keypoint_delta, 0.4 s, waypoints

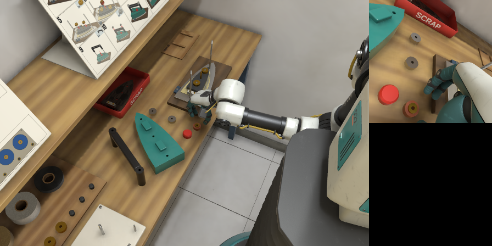R 61 979 781, 0 100 0, -71 0 71, 40, tips 14 19 124, 24 74 125, 6 74 125, -9 40 66, -21 39 59. Base. Camera 1035, 1 79 61, 100 -1 0

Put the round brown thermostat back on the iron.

R492509498507501499495501500t500500500i500500500m500500500r500499499l500500499 B500500500
